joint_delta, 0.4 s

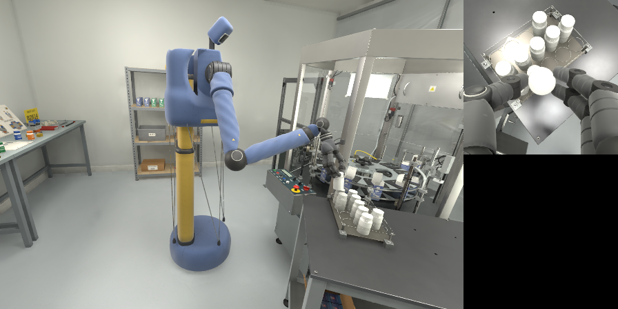R joints -1 42 9 111 47 -105 113, 607 -768 214, 19 -52 -83, -95 -32 -1, 33, tips 0 -28 176, 15 27 178, -15 28 178. Torso joints 928. Base. Camera -188 -1588 614, 25 91 -32, 97 -24 6

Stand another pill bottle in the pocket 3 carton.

R470496435592482531508485t500509497i500494499m500492498 B500500500
